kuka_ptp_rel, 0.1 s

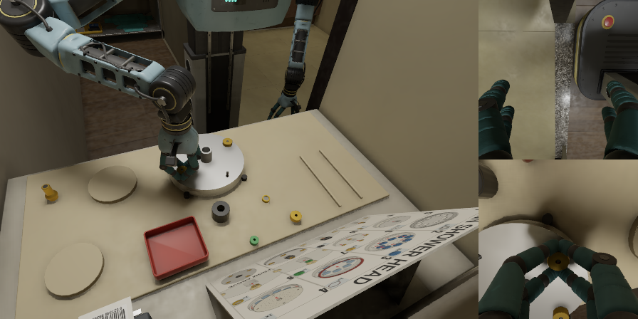R joints 45 68 -65 119 67 -82 163, 389 -273 857, 1 0 -100, -41 -91 0, 0, tips 19 -5 131, 19 7 131, -19 6 130, -19 -7 130. L joints -61 32 -14 98 5 -32 120, 0 310 578, 0 0 -100, 0 -100 0, 112, tips 19 66 131, 19 -66 131, -19 -66 131, -19 66 131. Torso joints 721. Base. Camera 819 -359 1358, -60 33 -73, 41 91 8

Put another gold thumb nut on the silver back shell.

R: PTP_REL {A1 0.43, A2 0.22, A3 -0.48, A4 -0.01, A5 0.23, A6 0.32, A7 -11.33}
R: GRIP(2.2)
R: SET_thumb({thumb_x -0.1, thumb_y -5.6, thumb_z 1.0})
R: SET_index({index_x 0.0, index_y 7.1, index_z 1.5})
R: SET_middle({middle_x 0.0, middle_y 5.7, middle_z 1.5})
R: SET_ring({ring_x 0.0, ring_y -5.5, ring_z 1.5})
